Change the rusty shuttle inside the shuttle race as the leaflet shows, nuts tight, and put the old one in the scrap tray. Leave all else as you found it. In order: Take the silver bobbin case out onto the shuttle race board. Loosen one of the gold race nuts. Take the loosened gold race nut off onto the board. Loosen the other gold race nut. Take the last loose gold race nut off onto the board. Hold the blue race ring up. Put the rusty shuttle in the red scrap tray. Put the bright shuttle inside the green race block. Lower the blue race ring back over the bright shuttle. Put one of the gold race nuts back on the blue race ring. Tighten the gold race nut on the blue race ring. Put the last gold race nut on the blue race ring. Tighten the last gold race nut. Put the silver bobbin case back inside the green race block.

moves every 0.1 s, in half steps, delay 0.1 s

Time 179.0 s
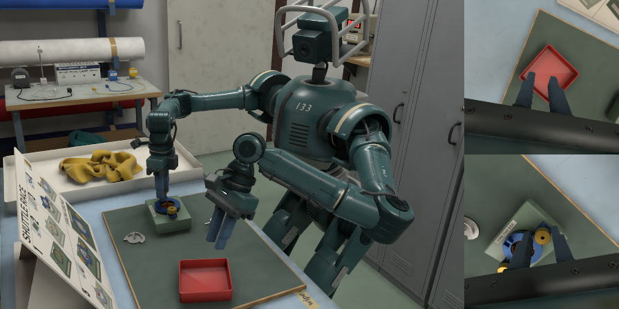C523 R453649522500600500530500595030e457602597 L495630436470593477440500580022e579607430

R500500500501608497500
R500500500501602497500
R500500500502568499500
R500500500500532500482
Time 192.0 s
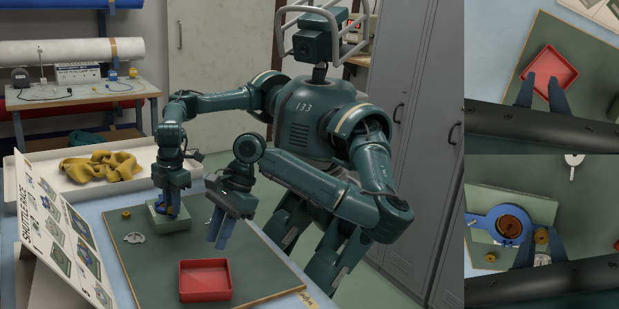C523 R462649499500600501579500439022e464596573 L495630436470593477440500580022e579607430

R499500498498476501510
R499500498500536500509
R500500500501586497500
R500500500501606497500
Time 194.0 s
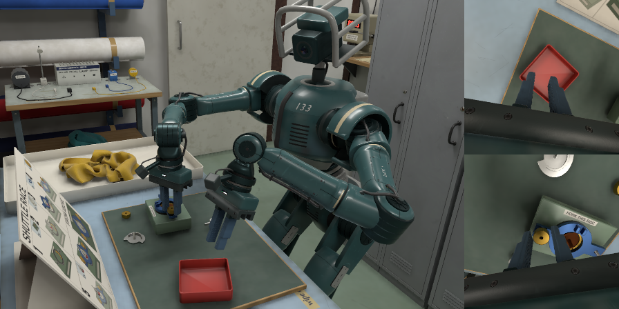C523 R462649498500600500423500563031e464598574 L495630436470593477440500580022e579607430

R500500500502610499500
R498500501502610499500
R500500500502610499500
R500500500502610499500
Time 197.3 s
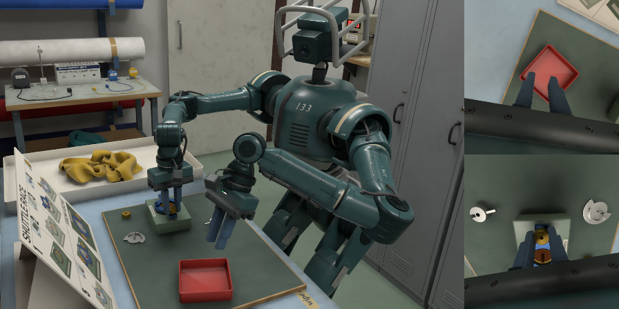C523 R462649498501600500423501437021e464597574 L495630436470593477440500580022e579607430

R498500501497390502500
R498500501497392502500
R498500501497390502500
R497500499498390501500
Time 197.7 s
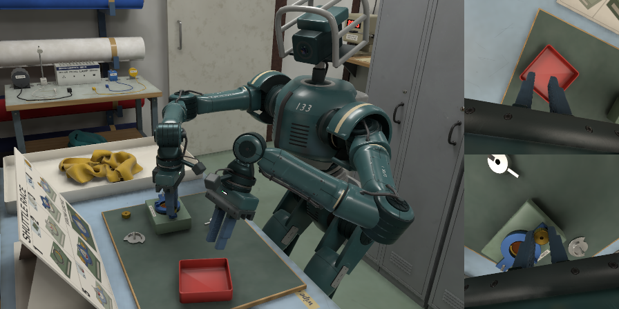C523 R463649499500600500495500400021e464596574 L495630436470593477440500580022e579607430

R497500499498390501500
R497500499497390502500
R497500499497390502500
R497500499497398502500
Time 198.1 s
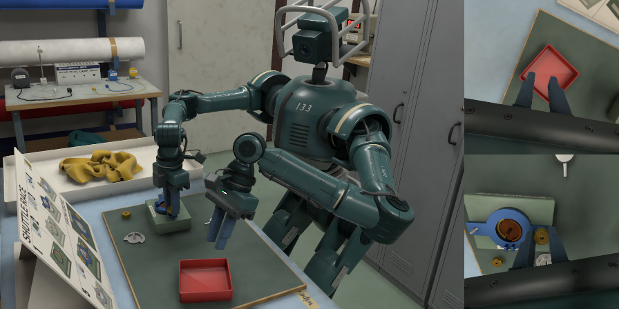C523 R462649499500600501571500429021e464596573 L495630436470593477440500580022e579607430

R499500498498430501500
R499500498498474501510
R499500498500536500509
R500500500500586500500
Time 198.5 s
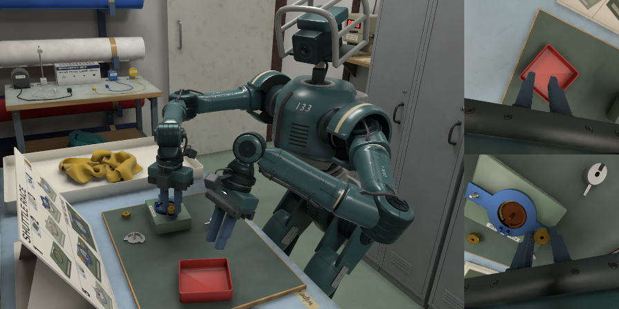C523 R462649499500600500592500460030e464596574 L495630436470593477440500580022e579607430

R500500500500606500500
R500500500501608497500
R500500500501610497500
R500500500502610499500
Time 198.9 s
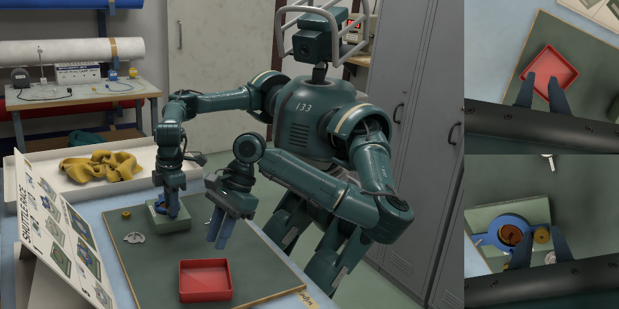C523 R462648498500600500536500407030e464596574 L495630436470593477440500580022e579607430

R500500500502610499500
R502500499502610499500
R500500500502610499500
R500500500500608500500
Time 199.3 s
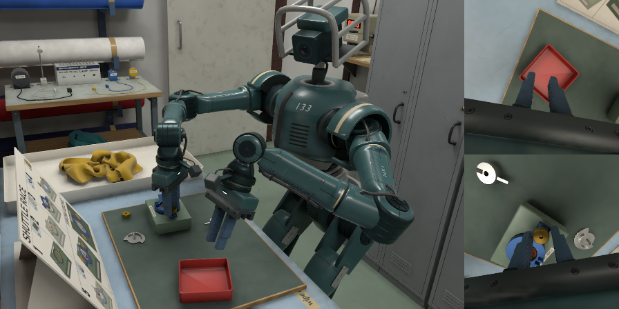C523 R462648498500600500454500411030e464596573 L495630436470593477440500580022e579607430

R500500500500610500500
R500500500502610499500
R500500500502608499500e501510502
R500500500501608497500
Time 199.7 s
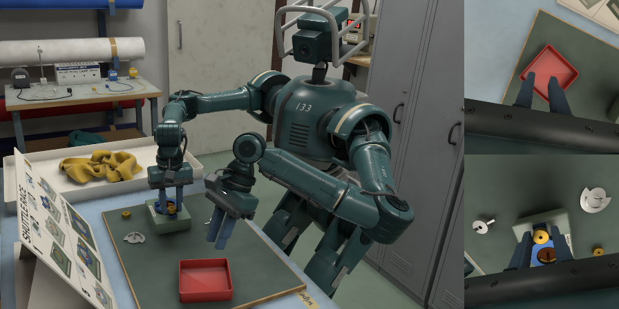C523 R462648498500600500403500474030e464596574 L495630436470593477440500580022e579607430

R500502500502610499500
R500500500502612499500
R500500500502610499500
R498500501502610499500
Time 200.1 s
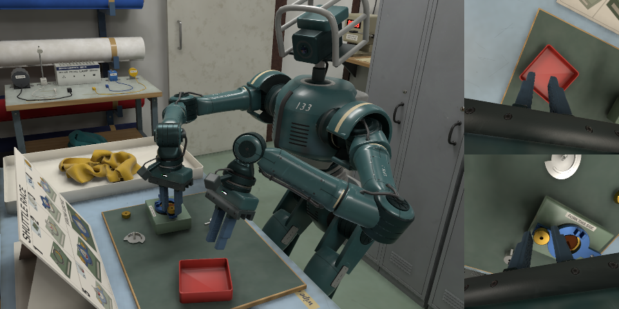C523 R462649498500600500416500555030e464598573 L495630436470593477440500580022e579607430

R500500500502610499500
R500500500500608500500
R500500500500608500500
R500500500502610499500
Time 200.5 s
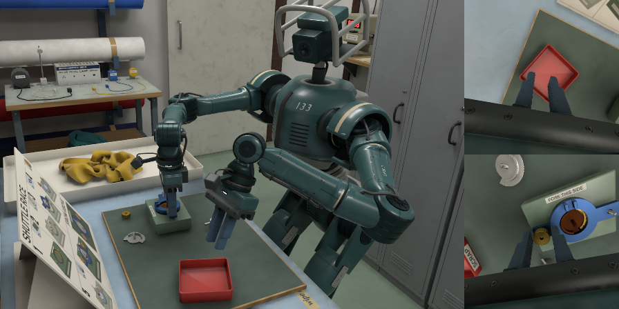C523 R462649499500600500484500599030e464598574 L495630436470593477440500580022e579607430

R500500500502610499500
R500500500502610499500
R500500500501610497500
R500500500501604497500
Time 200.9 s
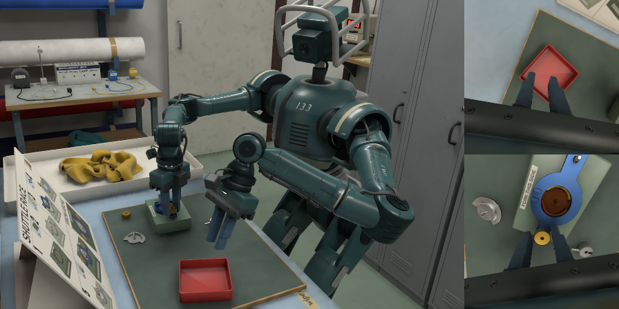C523 R462649499500600500563500578030e464599574 L495630436470593477440500580022e579607430

R500500500502570499500
R500500500500532500483
R500500500500510500500
hold
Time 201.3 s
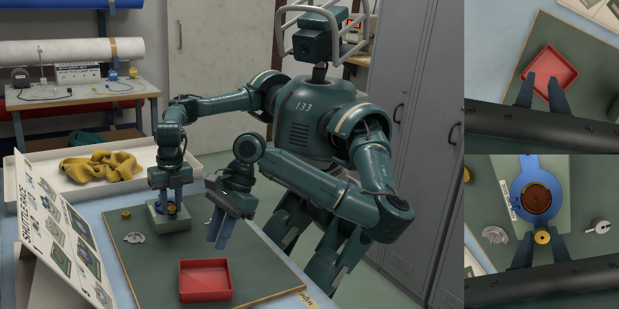C523 R462649499500600500590500544023e464600574 L495630436470593477440500580022e579607430

hold
R497500499500454500500
R497500499499408503500
R497500499499392503500
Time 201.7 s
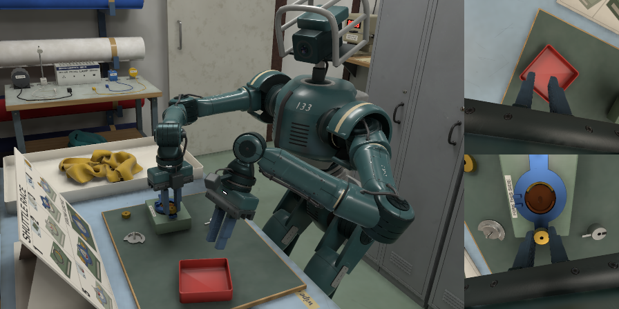C523 R462649499500600500577500563022e464600574 L495630436470593477440500580022e579607430

R499500498498390501500
R499500498497390502500
R500500500497390502500
R500500500497390502500
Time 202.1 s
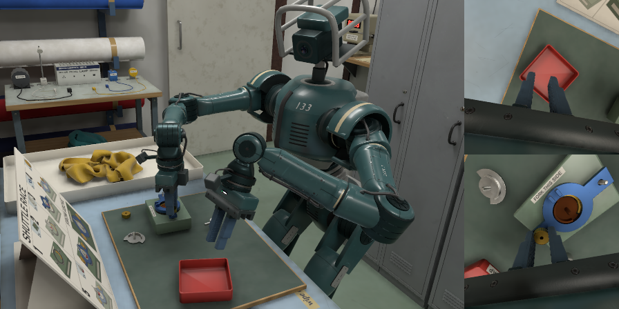C523 R462649499500600501505499600022e464598573 L495630436470593477440500580022e579607430

R500500500497390502500
R500500500498390501500
R500500500498390501500
R498500501498390501500
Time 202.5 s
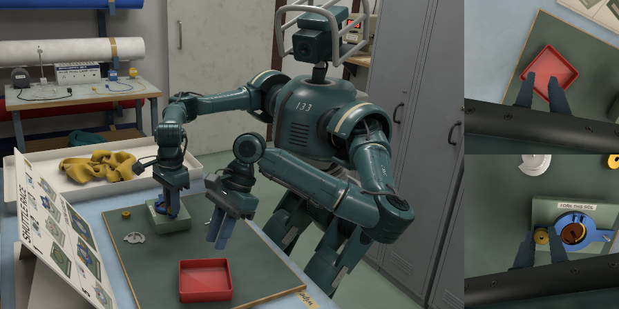C523 R462649498500600501429499570022e464597573 L495630436470593477440500580022e579607430

R498500501498390501500
R498500501498390501500
R498500501498392501500
R498500501498392501500
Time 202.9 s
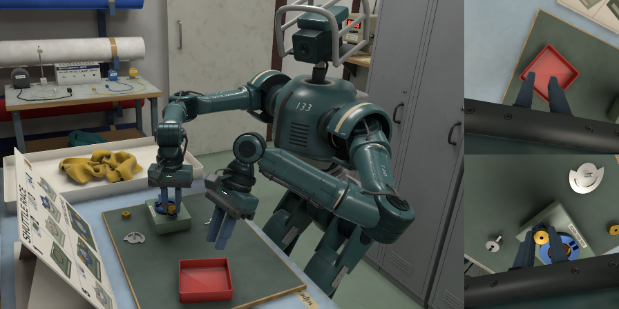C523 R462648498500600501400500494022e464597573 L495630436470593477440500580022e579607430

R498500501498390501500
R498500501498390501500
R498500501498390501500
R498500501498390501500
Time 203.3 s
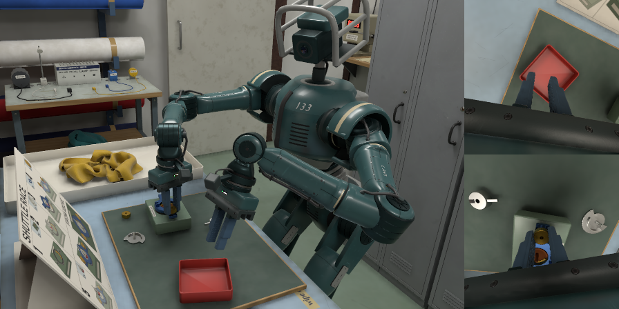C523 R462648498500600501438501422021e464596573 L495630436470593477440500580022e579607430

R498500501498392501500
R498500501497392502500
R497500499497390502500
R497500499498390501500
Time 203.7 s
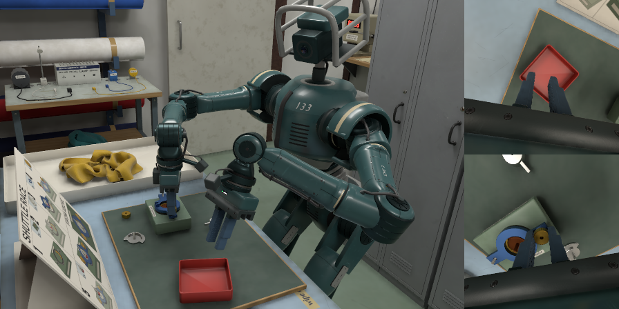C523 R462648499500600501516501401022e464596573 L495630436470593477440500580022e579607430

R497500499498390501500
R498500501497390499500
R499500498497398499500
R499500498498430501500
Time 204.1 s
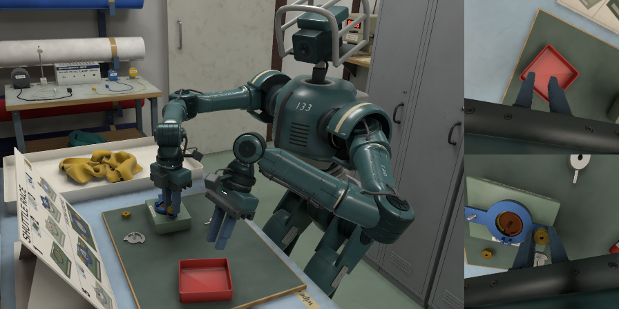C523 R462648499500600501584500445022e464595573 L495630436470593477440500580022e579607430

R499500498498474501510
R499500498497536499509
R500500500499586498500
R501500502502606499500
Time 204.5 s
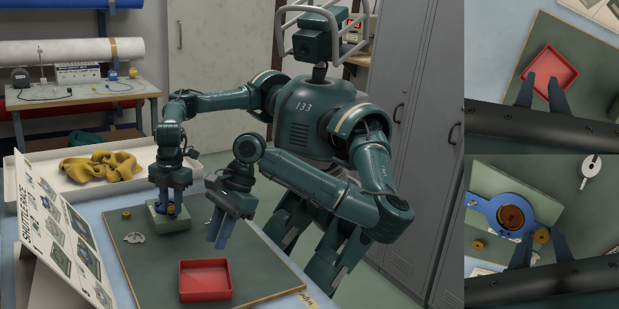C523 R462648498500600500584500445031e464595574 L495630436470593477440500580022e579607430

R500500500502610499500
R500500500502610499500
R500500500502610499500
R500500500502608499500
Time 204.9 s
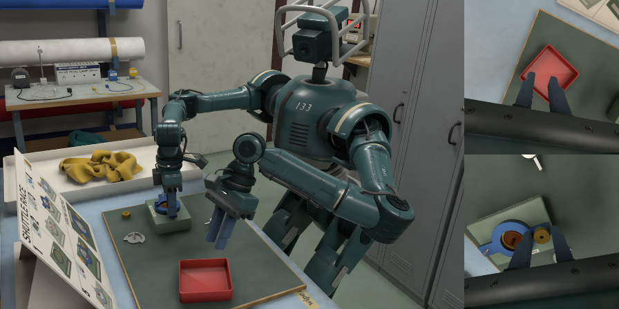C523 R462648499500600500515500401031e464595574 L495630436470593477440500580022e579607430

R500500500502610499500
R500500500500610500500
R500500500500608500500
R500500500502610499500e501512502
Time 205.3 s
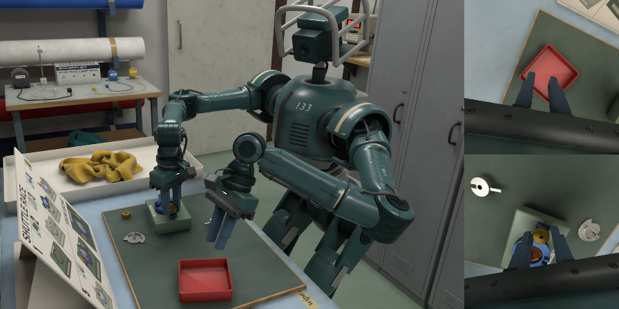C523 R462648499500600500437500422031e464596574 L495630436470593477440500580022e579607430

R500502500502610499500
R500502500502608499500
R500500500502610499500
R500498500500610500500
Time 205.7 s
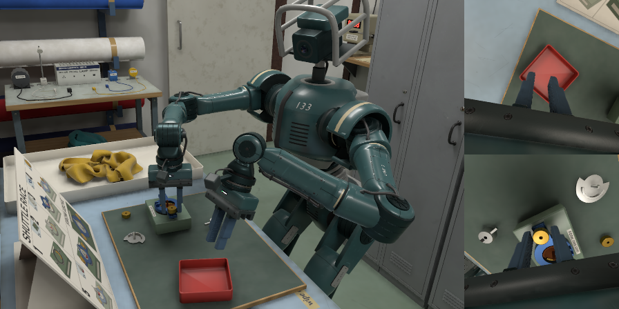C523 R462649499500600501400500495031e464597574 L495630436470593477440500580022e579606430

R500500500500610500500
R500500500501610497500
R500500500501610497500
R500500500502608499500
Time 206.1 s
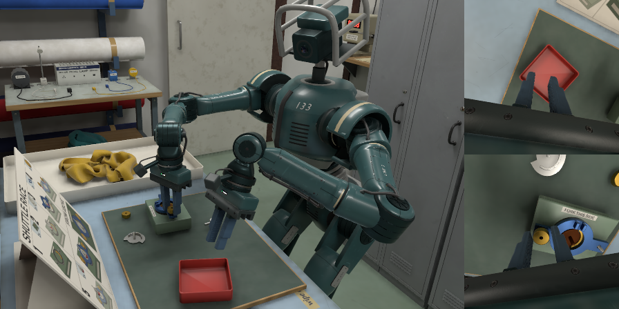C523 R462648499500600500429500571031e464598574 L495630436470593477440500580022e579606430

R500500500502608499500
R500500500502610499500
R500500500502610499500
R500500500502610499500
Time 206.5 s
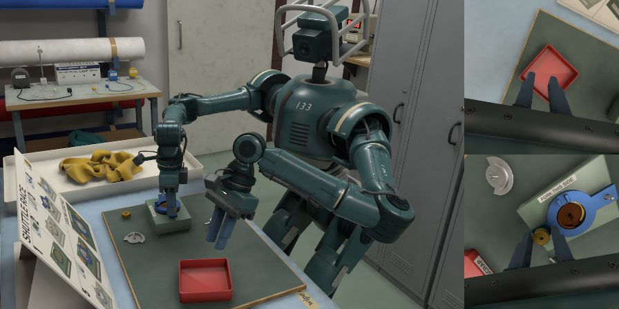C523 R462648499500600500505500600031e464599574 L495630436470593477440500580022e579606430

R500500500502610499500
R500500500502610499500
R500500500502602499500
R500500500502568499500
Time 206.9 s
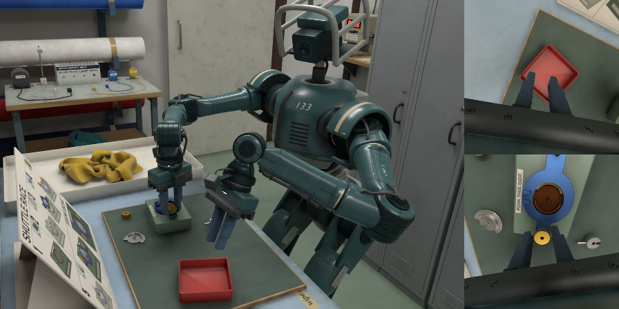C523 R462648499500600500577500564031e464599574 L495630436470593477440500580022e579606430

R500500500500532500482
R500500500500512500500
hold
hold
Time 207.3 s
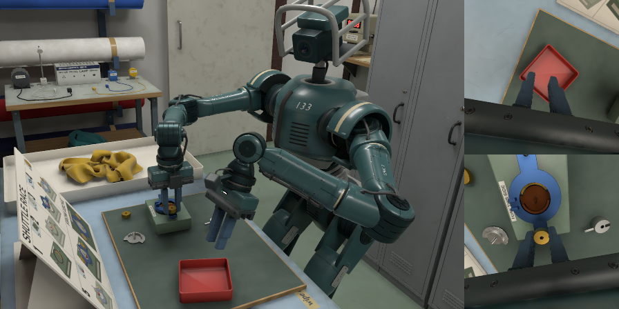C523 R462648499500600500590500543022e464600573 L495630436470593477440500580022e579606430

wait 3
R497500499500452500500
R499500498498406501500
R499500498498392501500
R499500498498390501500
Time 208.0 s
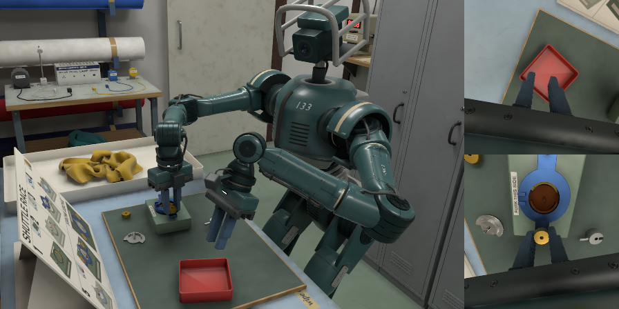C523 R462648499500600501570500571021e464599573 L495630436470593477440500580022e579606430

R499500498497390502500
R500500500497390502500
R500500500497390502500
R500500500498390501500
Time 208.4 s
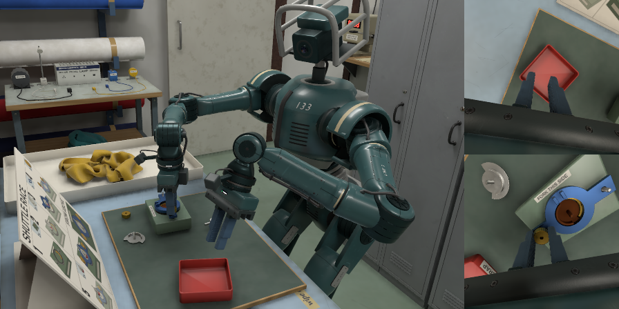C523 R462648499500600501494499600021e464598573 L495630436470593477440500580022e579606430

R500500500497390499500
R500500500497390499500
R500500500498390501500
R500500500497390499500
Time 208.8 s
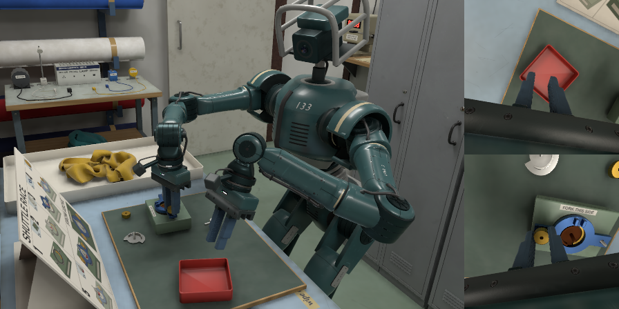C523 R462648498500600501422499563021e464597573 L495630436470593477440500580022e579606430

R498500501497390499500
R498500501496390501500
R498500501498390501500
R498500501498390501500
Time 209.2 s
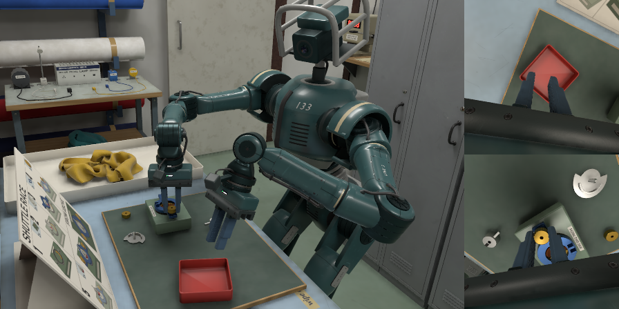C523 R462648498500600500401500484021e464597574 L495630436470593477440500580022e579606430

R498500501498390501500
R498500501498390501500
R498500501498390501500
R498500501497392502500
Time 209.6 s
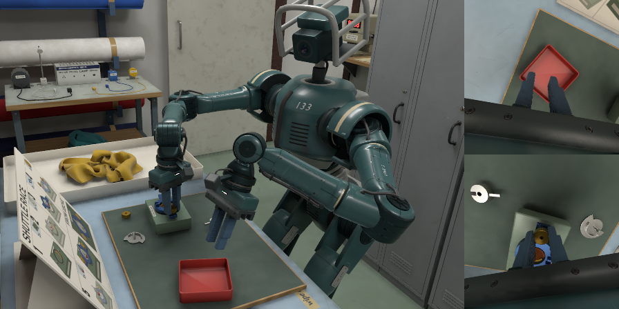C523 R462648498501600500446501416021e464596573 L495630436470593477440500580022e579606430

R498500501497392502500
R497500499497390502500
R497500499497390502500
R497500499497390502500
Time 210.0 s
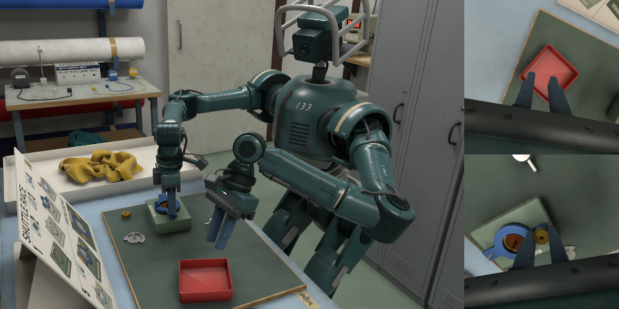C523 R462648499500600501526500404021e464596574 L495630436470593477440500580022e579606430

R497500499498390501500
R497500499498398501500
R499500498498432501500
R499500498498474501510
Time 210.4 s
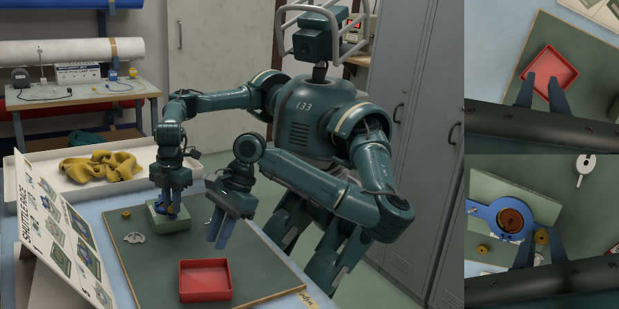C523 R462648499500600501588500453021e464595573 L495630436470593477440500580022e579606430

R499500498498534501509
R499500498500586500500
R500500500499606498500
R501500502500610500500
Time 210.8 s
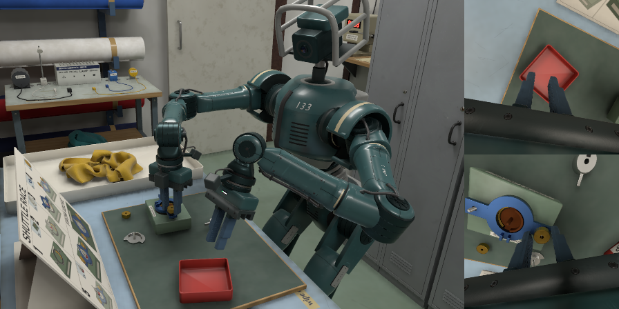C523 R462648498500600500578500437030e464595573 L495630436470593477440500580022e579606430

R501500502502610499500
R502500499501608497500
R500502500501610497500
R500502500502610499500
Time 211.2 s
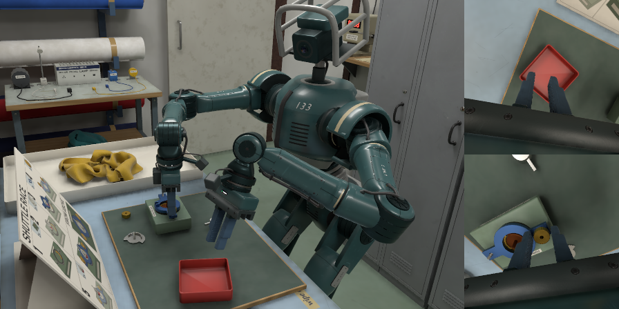C523 R462648498500600500505500400030e464595574 L495630436470593477440500580022e579606430

R500500500502610499500
R500500500502610499500
R500500500502610499500
R500500500502610499500
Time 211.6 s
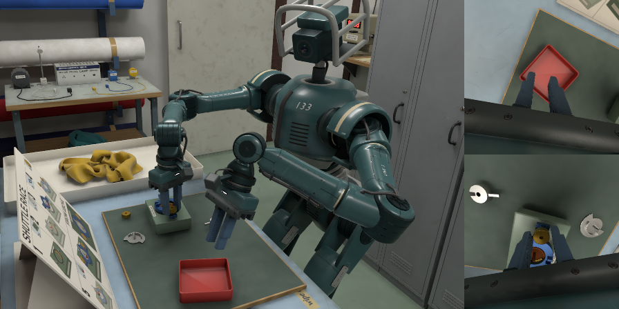C523 R462648499500600500429500429030e464596574 L495630436470593477440500580022e579606430

R500500500500610500500e499510503
R500500500500608500500
R500500500502608499500
R500500500502610499500
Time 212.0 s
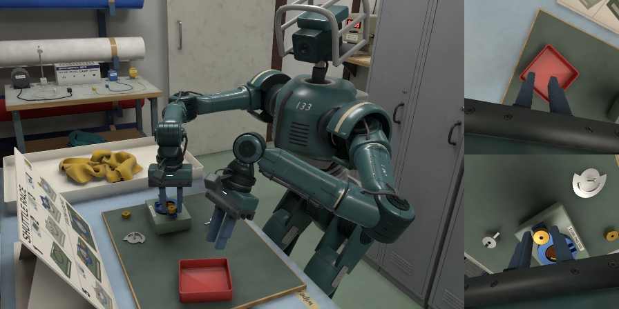C523 R462648499500600500400500505030e464597574 L495630436470593477440500580022e579606430

R500500500502610499500
R500500500502610499500
R500500500502610499500
R500500500502608499500
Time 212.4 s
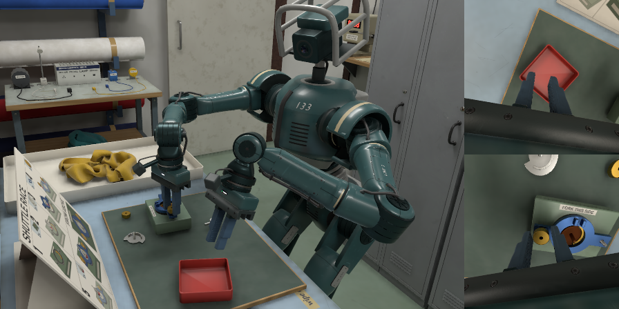C523 R462648499500600500437500578030e464598574 L495630436470593477440500580022e579606430

R500500500500610500500
R500500500500610500500
R498500501502610499500
R500500500501610497500
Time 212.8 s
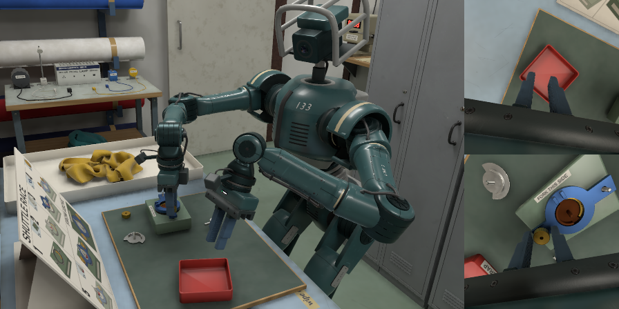C523 R462648499500600500516500599030e464598574 L495630436470593477440500580022e579606430

R500500500501610497500
R500498500502602499500
R500498500502568499500
R500500500500532500483
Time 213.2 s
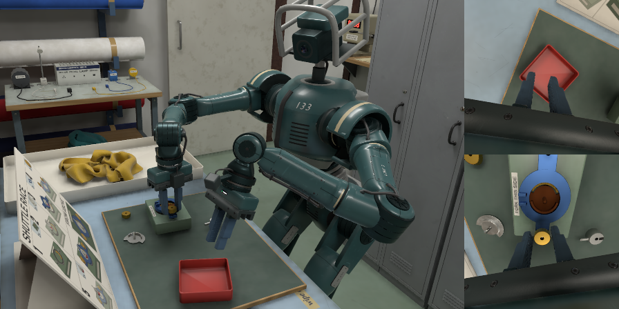C523 R462648499500600500583500556030e464599574 L495630436470593477440500580022e579606430

R500502500500512500500
hold
hold
hold
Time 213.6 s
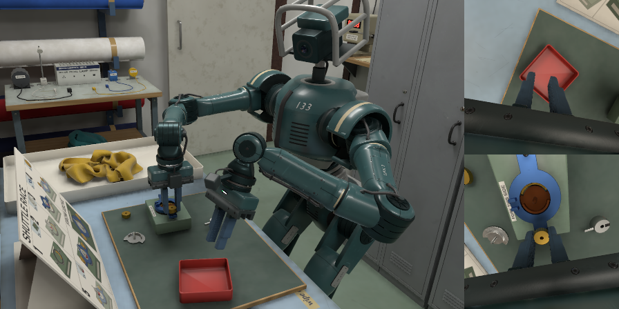C523 R462648499500600500590500543022e464599574 L495630436470593477440500580022e579606430

hold
R499500498500454500500
R499500498498410501500
R499500498498394501500
R499500498498392501500
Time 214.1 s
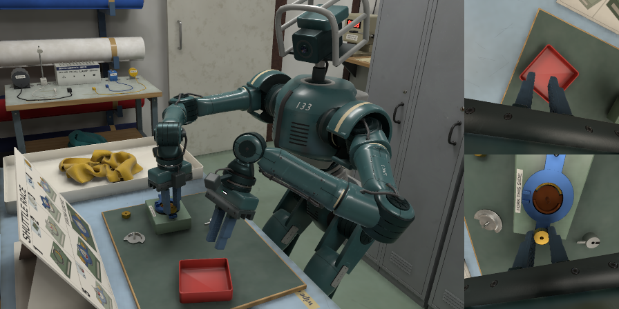C523 R462648499500600500563500577022e464599574 L495630436470593477440500580022e579606430

R500500500497394502500
R500500500497394502500
R500500500497392502500
R500500500498392501500
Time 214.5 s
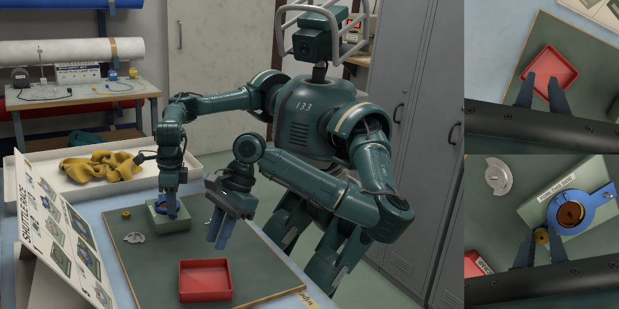C523 R462648499500600501487499599022e464598573 L495630436470593477440500580022e579606430

R500500500498392501500
R500500500498394501500
R500500500498392501500
R500500500497392499500
